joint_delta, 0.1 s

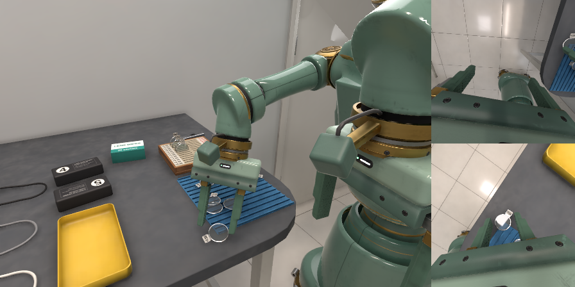R joints 94 -3 -68 69 93 -105 -139, 630 91 36, 26 22 -94, 83 -55 10, 46. L joints 133 54 -101 103 145 -117 88, 532 281 136, 0 0 -100, 0 -100 0, 110. Torso joints 155. Camera 752 435 358, -30 -86 -42, -94 33 -1

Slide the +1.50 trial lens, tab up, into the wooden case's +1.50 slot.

R481516505525477529498500 L500499500500500500500500
